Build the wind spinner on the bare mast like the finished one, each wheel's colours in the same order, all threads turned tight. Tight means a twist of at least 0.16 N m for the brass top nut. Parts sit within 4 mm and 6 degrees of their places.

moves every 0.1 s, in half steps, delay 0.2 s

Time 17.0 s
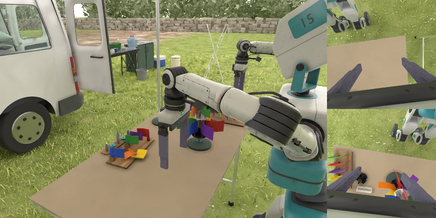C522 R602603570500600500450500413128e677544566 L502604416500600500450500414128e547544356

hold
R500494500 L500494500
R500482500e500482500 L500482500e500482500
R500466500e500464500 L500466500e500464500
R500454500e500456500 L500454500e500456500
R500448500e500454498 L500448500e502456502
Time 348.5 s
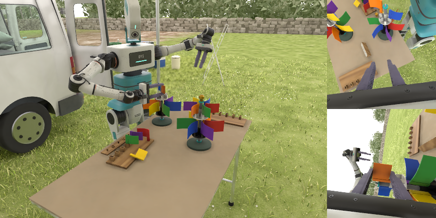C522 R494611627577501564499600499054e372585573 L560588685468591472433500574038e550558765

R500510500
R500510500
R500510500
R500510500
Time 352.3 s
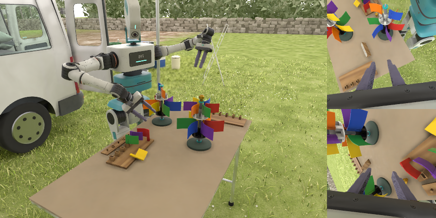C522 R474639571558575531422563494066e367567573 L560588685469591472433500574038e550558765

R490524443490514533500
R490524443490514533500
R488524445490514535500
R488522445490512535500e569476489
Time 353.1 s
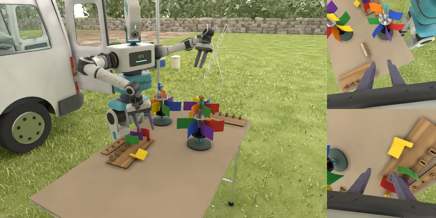C522 R470648547520597512402519506066e389560568 L560588685469591472433500574038e550558765

R489524459486514531500
R488528465484516529500
R489544479482516525500e553524506
R489562491483514521500
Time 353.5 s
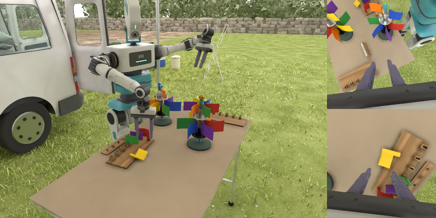C522 R467655536494600501402494518066e409560569 L560588685469591472433500574038e550558765

R490566499489508513500
R492554501494502506500e508538499
R494532500e498530500
hold
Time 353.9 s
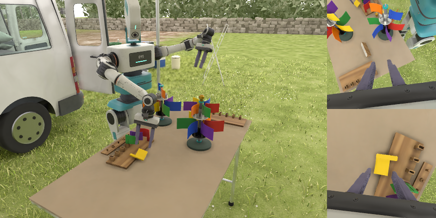C522 R465668535482598493405485525066e416569570 L560588685468591472433500574038e550558765

R500500500
hold
R500502500
R500512500503500510500
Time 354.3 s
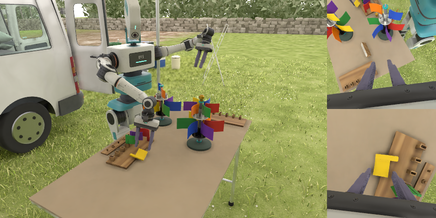C522 R464669535482598493405484525066e416570570 L560588685468591472433500574038e550558765

R500524500507498518500
R498534502507496516500
R494538502505498510500
R494526502
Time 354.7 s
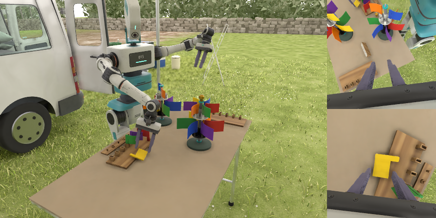C522 R464674535473596497406475523066e424576573 L560588685468591472433500574038e550558765

R498508500
hold
hold
R500502500498500500460
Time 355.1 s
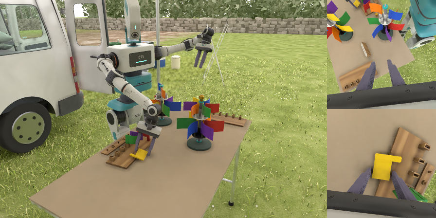C522 R463677536472596497407473523066e426579574 L560588685468591472433500574038e550558765

R500502500500500500460
R500502500500500500460
R500502500500500502460
R500500500500500502490
R500500500500500500490
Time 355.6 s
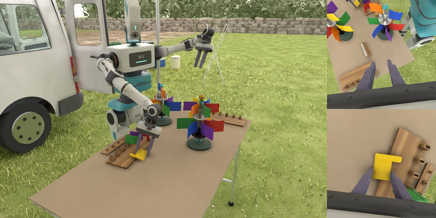C522 R463677536472596497407473523054e426579574 L560588685468591472433500574038e550558765

R500500500500500500490
hold
hold
hold
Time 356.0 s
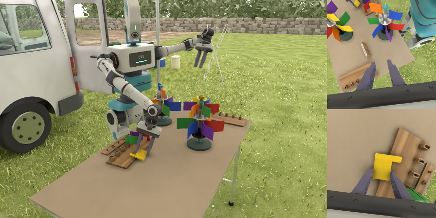C522 R463677536471596497407472523054e426579574 L560588685468591472433500574038e550558765

hold
R500476500
R500446500502498498500
R499420508504496498500
R499408520510496495500
R500412534517490491500
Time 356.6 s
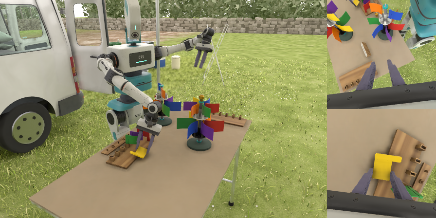C522 R463669536472596497406473522054e422572572 L560588685468591472433500574038e550558765

R501426548525484488500
R502442556529482486500
R504452556529484484500
R502460556527484484500
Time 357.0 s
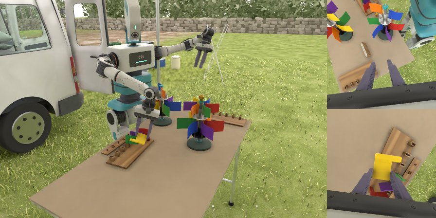C522 R464651544479597508403479509054e411563569 L560588685468591472433500574038e550558765

R502466558527482484500
R502470562525484482500
R502470564525484478500
R502470564522484476500
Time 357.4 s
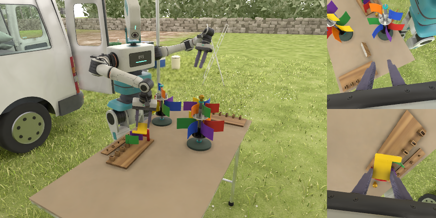C522 R464643557490596526401491493054e402561568 L560588685468591472433500574038e550558765

R502470564522486474500
R503472566520488475500e450500501
R503472566520488475500
R505472568520486473500
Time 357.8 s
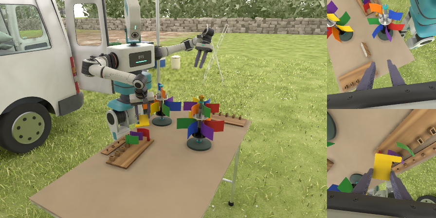C522 R465636572503591541402512482054e391562568 L560588685468591472433500574038e550558765

R505474568518488471500
R503474568518490471500
R503474568518488471500
R503474568516488471500
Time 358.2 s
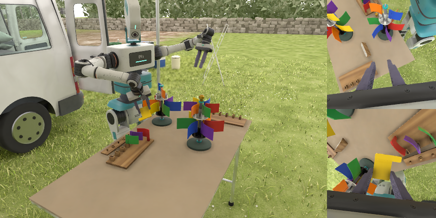C522 R465630587518582554410535476054e380565569 L560588685468591472433499574038e550558765

R503474566516490469500
R501472566516492469500
R501472568516492469500
R503474568516490469500
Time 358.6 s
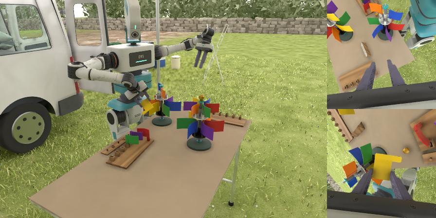C522 R466624602531569565423558474054e371568572 L560588685468591472433500574038e550558765

R503474566516490469500
R501474566516490469500
R499474566516492469500
R501474566516492471500
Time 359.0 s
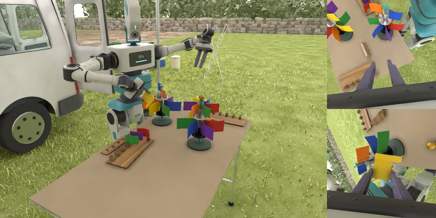C522 R466618617540552575441578478054e365571574 L560588685468591472433500574038e550558765

R501474566516490469500
R502476564516490469500
R502476564516492469500
R502478564516492469500
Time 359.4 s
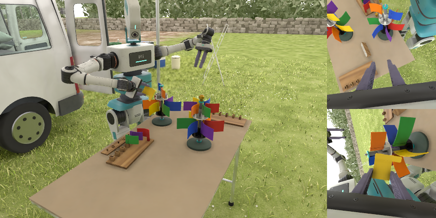C522 R466612632545533583463591484054e363575575 L560588685468591472433500574038e550558765

R504482562514490469500e522522493
R510488557514490469500e529530490
R515494549514492471500e538538491
R522510529511494479500
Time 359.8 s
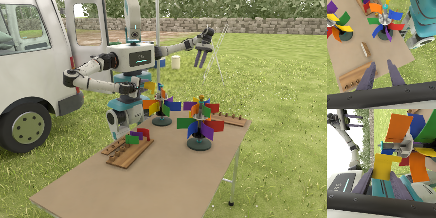C522 R467608646544512589487599494054e367581574 L560588685468591472433500574038e550558765

R527524508505498490500
R518518499
R506506498
hold
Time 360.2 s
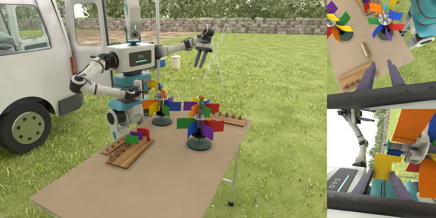C522 R472610651542500591500600501054e375588573 L560588685468591472433500574038e550558765

hold
R500502500
R500504500
R500508500
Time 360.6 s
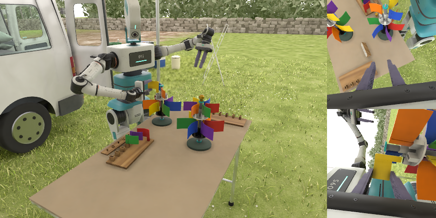C522 R473611651542500591499600500054e375588573 L560588685468591472433500574038e550558765

R500510502
R500512502
R500512500
R500510500
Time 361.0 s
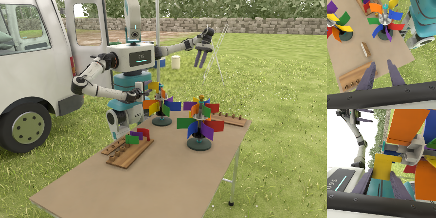C522 R473612651542500591500600500054e375588573 L560588685468591472433500574038e550558765

R500510500
R500512500
R500512500
R500512498
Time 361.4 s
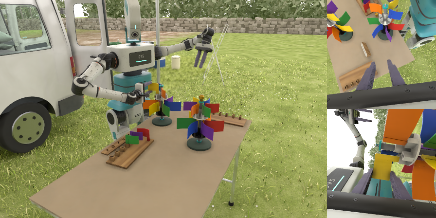C522 R473615651542500591500600500054e376590573 L560588685468591472433500574038e550558765

R500512498500502500500
R502512498
R500512498
R500510498
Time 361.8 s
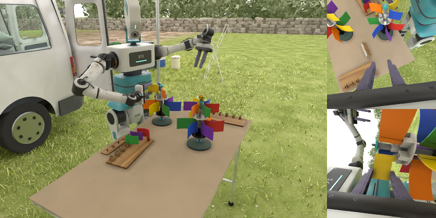C522 R473617651542499591500600501054e376591574 L560588685468591472433500574038e550558765

hold
R500504498
hold
hold
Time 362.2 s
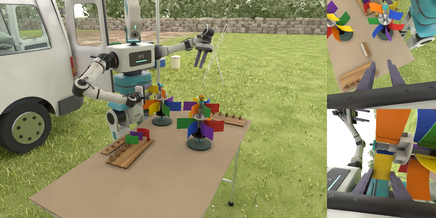C522 R473619651542499591500600501054e376592574 L560588685468591472433500574038e550558765

R500502498498500502512
hold
hold
hold
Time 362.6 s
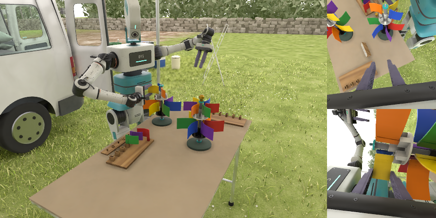C522 R473619651542499591500600500054e376592574 L560588685468591472433500574038e550558765

R500498500
hold
hold
hold
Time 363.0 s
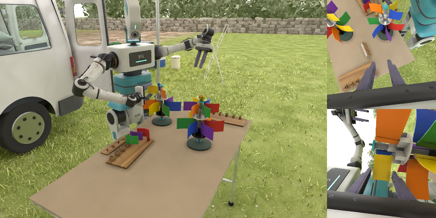C522 R473619651542500591500600500066e376591574 L560588685468591472433500574038e550558765

R491500479
R479500453
R467504428494500502500
R464508412488500505500
R466514410481500509500
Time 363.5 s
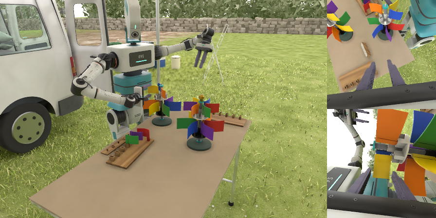C522 R469619644542501591499600499066e371588574 L560588685468591472433500574038e550558765

R468520414473498514500
R473520422469498516500
R477520429467498516500
R482520435467498516500e494470498
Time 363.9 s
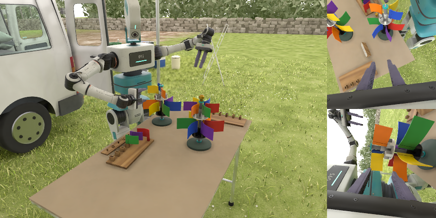C522 R463622626542517589492599485066e366582575 L560588685468591472433500574038e550558765

R484520439469500514500
R484522439469500514500
R482520439469498516500
R482518439467498516500
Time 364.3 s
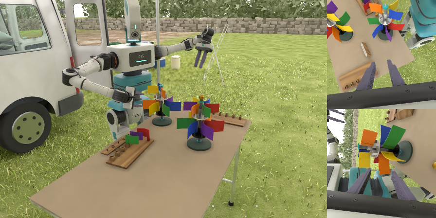C522 R458627610537546581480589459066e363575575 L560588685468591472433500574038e550558765

R484520439467500516500
R482520437469500516500
R482518437469500514500
R482516437467498514500
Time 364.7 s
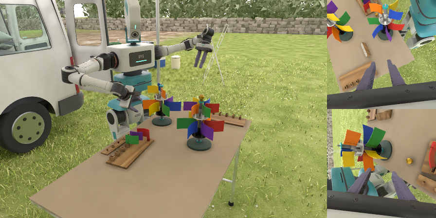C522 R454631596530568567470573439066e364572575 L560588685468591472433500574038e550558765

R482516437467498516500
R482516437469500516500
R482518437469500516500
R482518435467500514500e510486495 Le500502500
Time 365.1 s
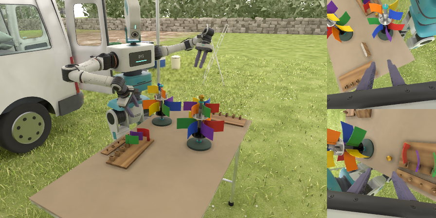C522 R449635582520585548463552423066e365570574 L560588685468591472433500574038e550558765

R480516435467500514500
R480518435467500516500
R482524435469500516500
R482534435469500514500
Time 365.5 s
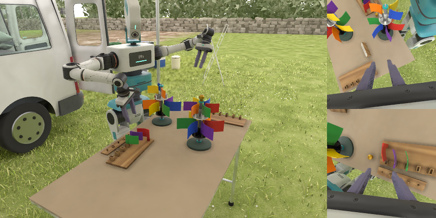C522 R445639567510596525458527413066e368568573 L560588685469591472433500574038e550558765

R482544441469498514500
R487550461479500509500
R495548480490500505500
R495530492
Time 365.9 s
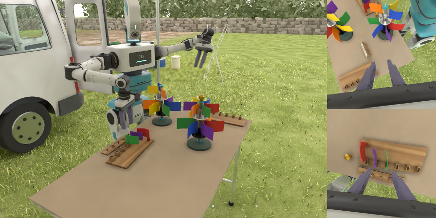C522 R441647554499600503457502410066e371570572 L560588685469591472433500574038e550558765

R498510498498500500500
hold
hold
R500500500500500500460
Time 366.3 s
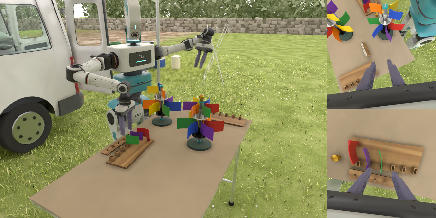C522 R440653552497600500457499410066e371571572 L560588685468591472433500574038e550558765

R500500500500500500460
R500498500500500500460
hold
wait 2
R500500500500500500460
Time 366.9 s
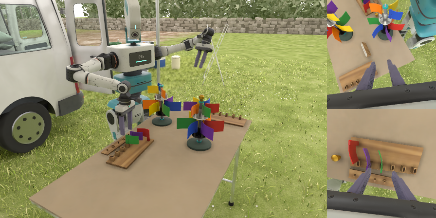C522 R440652552497600500457499410066e371571572 L560588685468591472433500574038e550558765

hold
hold
hold
hold
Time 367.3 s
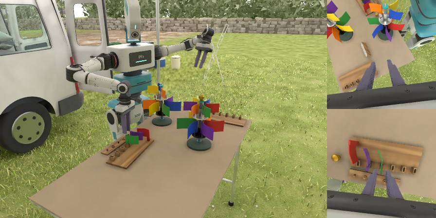C522 R440652552497600500457499410020e371571572 L560588685468591472433500574038e550558765

hold
R502520500
R502538500
R502544500
R500538500
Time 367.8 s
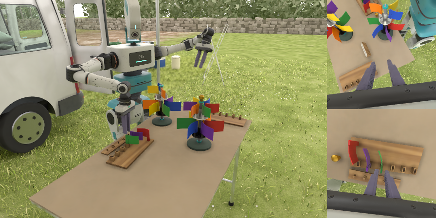C522 R441654552497600500457499410020e371571572 L560588685468591472433500574038e550558765

R500522500500500500500
R500508500
hold
hold
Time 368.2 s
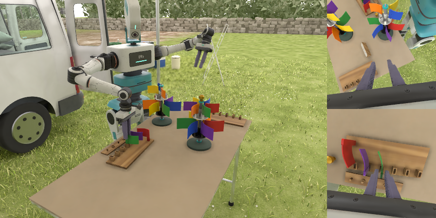C522 R441662552497600500457499410020e373574571 L560588685468591472433500574038e550558765

R500500500500500500480
hold
hold
hold
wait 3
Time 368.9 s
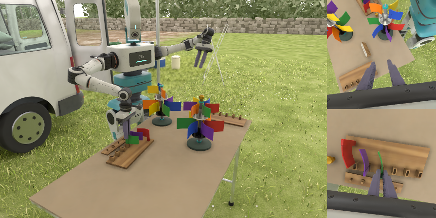C522 R441662552497600500457499410005e373574571 L560588685468591472433500574038e550558765

hold
R500474500e496486500
R502446502e494476500
R515424507
R529414514
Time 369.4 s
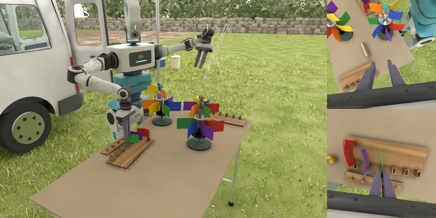C522 R441656552497600500457499410005e372571571 L560588685468591472433500574038e550558765

R552422523
R572438531
R585452536500502500500
R589462538
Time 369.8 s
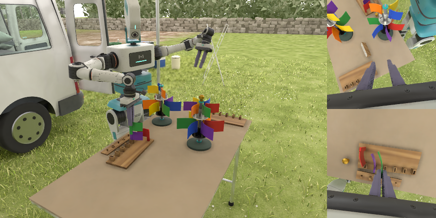C522 R449641556497600500457499410005e376567570 L560588685469591472433500574038e550558765

R591468540
R593472542500502498500e582484498
R591474546e582480504
R590474550
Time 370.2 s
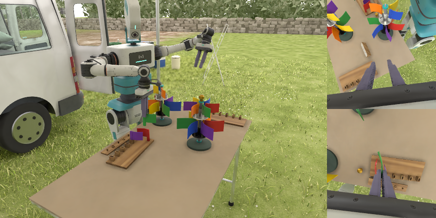C522 R469632565497600500456499410005e394564568 L560588685469591472433500574038e550558765

R584474554500502498500
R580474561
R573474567
R567472574500500498500
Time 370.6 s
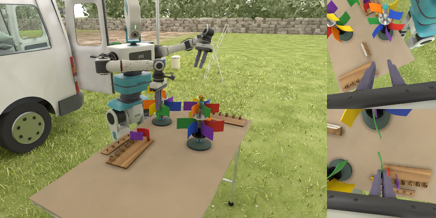C522 R491626578498600500455499411005e418560571 L560588685469591472433500574038e550558765

R560472580500502496500
R552472587
R542472589
R534472594
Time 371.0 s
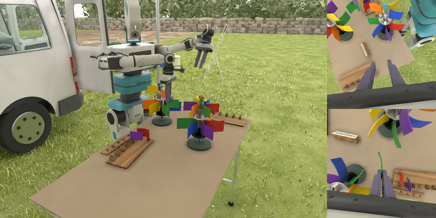C522 R504620596499600500454499411005e432556577 L560588685469591472433500574038e550558765

R527472596502502498500e544474535
R521474599
R513474599500502500500
R503474598500502500500
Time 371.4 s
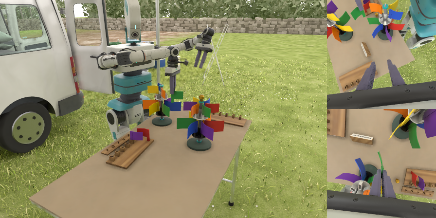C522 R511614617500600500453500412005e443551585 L560588685468591472433500574038e550558765

R478478586
R453484571
R443492544
R449498520
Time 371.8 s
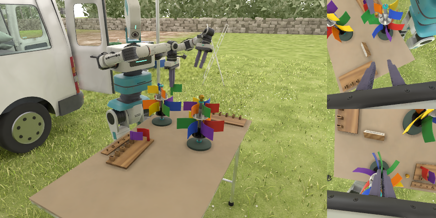C522 R508609635500600499452499412005e448548591 L560588685468591472433500574038e550558765

R470500506
R490500501
hold
hold
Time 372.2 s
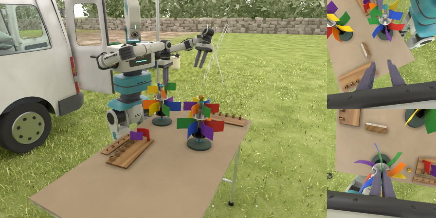C522 R499608639500600500452500412005e444546588 L560588685468591472433500574038e550558765

hold
R500506498500498498500
R500510500500496498500
R500510500500496500500
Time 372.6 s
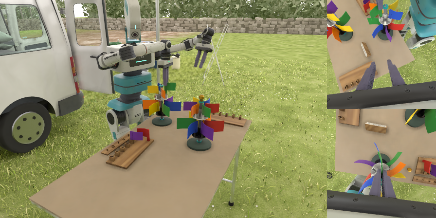C522 R499609639501600500453500412005e444546588 L560588685468591472433500574038e550558765

R500510500
R500510500
R500510500
R500510500
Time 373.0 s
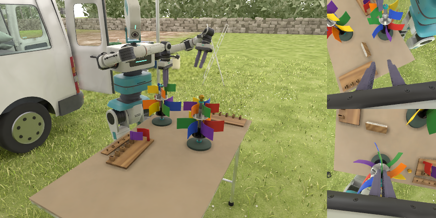C522 R499611639501600500454500411005e444548588 L560588685468591472433500574038e550558765

R500512500
R500512500
R500510500
R500510500
